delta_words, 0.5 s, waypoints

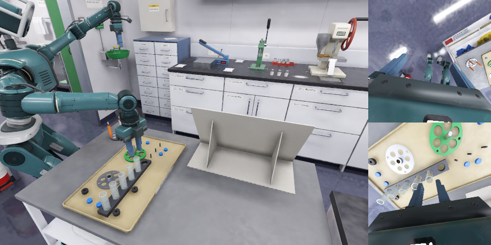R -197 473 631, 0 100 0, 56 0 83, 31. L -415 188 1381, 0 100 0, 38 0 -92, 110. Base. Camera 592, -1 49 87, 100 2 0

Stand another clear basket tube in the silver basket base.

R down 46 B500500500
